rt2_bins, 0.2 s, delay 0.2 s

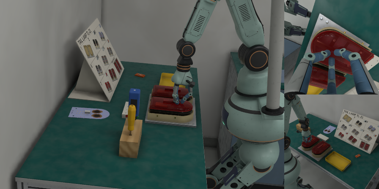R 282 60 92, 1 1 -100, 100 0 1, 12, tips 0 -12 146, 13 8 146, -13 8 146. Base. Camera 321 1789 871, 7 -91 -40, -99 -10 6

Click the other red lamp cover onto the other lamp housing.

0 128 128 128 128 128 128 255 128 128 128 128 128 128 128 128 128 128 128 128
